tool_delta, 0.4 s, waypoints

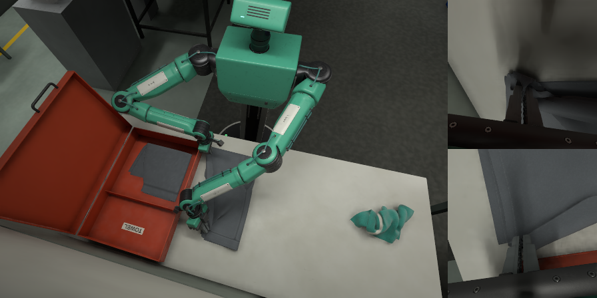R -118 1107 544, 10 99 -4, -26 -1 -97, 4. L -128 1115 143, 28 85 -45, 40 33 86, 4. Base. Camera 1944, -3 89 45, 100 4 0

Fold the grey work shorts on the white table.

R499498503501499500502 L499499502501499500496 B500500500
